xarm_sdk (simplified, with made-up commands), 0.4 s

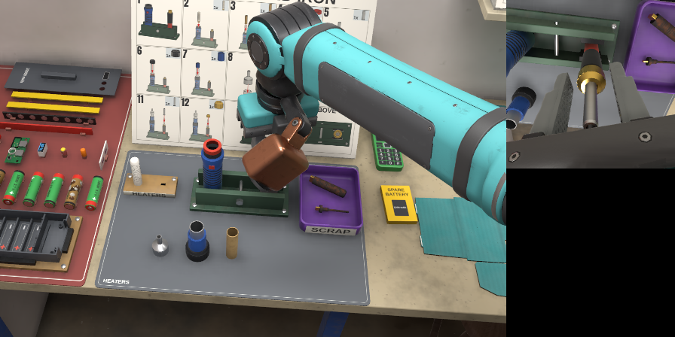R 732 -43 124, 0 0 -100, -35 -94 0, 37. Camera 291 373 814, 49 -42 -77, -60 -80 5
arm.set_servo_cartesian([732.3, -43.0, 124.4, -179.8, 0.0, -20.6])
arm.set_gripper_position(288)

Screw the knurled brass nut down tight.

arm.set_servo_cartesian([732.2, -43.4, 124.0, -179.8, 0.0, -22.2])
arm.set_gripper_position(111)
